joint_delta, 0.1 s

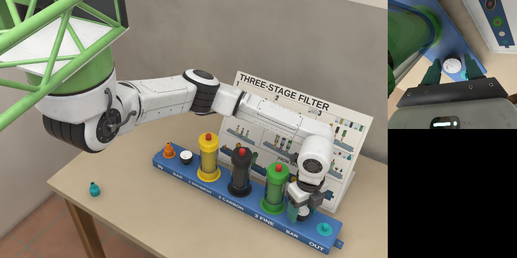R joints 3 66 99 79 -68 -77 41, 653 -376 59, 0 0 -100, 80 -60 0, 56. Torso joints 505. Base. Camera -73 -448 1002, 65 36 -68, 46 -89 -3

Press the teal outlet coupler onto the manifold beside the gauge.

R501500500499500500500500 B500500500
